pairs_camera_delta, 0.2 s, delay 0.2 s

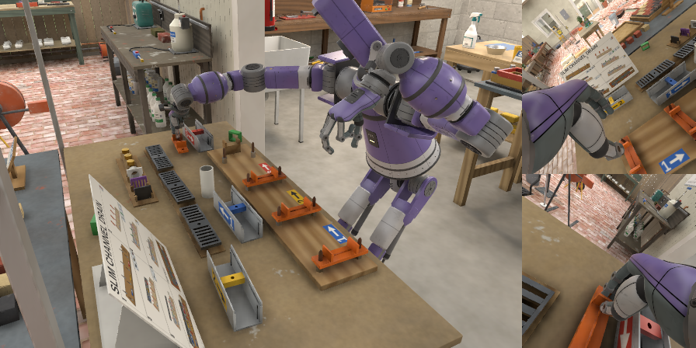R -347 -162 1751, 0 88 47, -38 -43 82, 2, tips 15 38 124, 23 55 125, 6 55 125, -10 41 62. L 190 -69 997, 1 88 47, 93 -18 31, 52, tips 15 -13 125, 23 -80 126, 6 -80 126, -10 -40 66. Base. Camera 728, 0 -88 -47

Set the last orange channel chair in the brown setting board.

R: position x=+19 y=-33 z=-84 rotation rx=-0.1 ry=-16.4 rz=-8.8 grip=-2 thumb thumb_x=+2 thumb_y=+18 thumb_z=-7 index index_x=-2 index_y=-9 index_z=-4 middle middle_x=+0 middle_y=-7 middle_z=-3 ring ring_x=+0 ring_y=+0 ring_z=-4 | L: position x=+0 y=+0 z=+0 grip=+1 thumb thumb_x=+0 thumb_y=+0 thumb_z=+0 index index_x=+0 index_y=+1 index_z=+0 middle middle_x=+0 middle_y=+0 middle_z=+0 ring ring_x=+0 ring_y=+0 ring_z=-1 | base forward=+0 left=+0 turn_left=+0.0
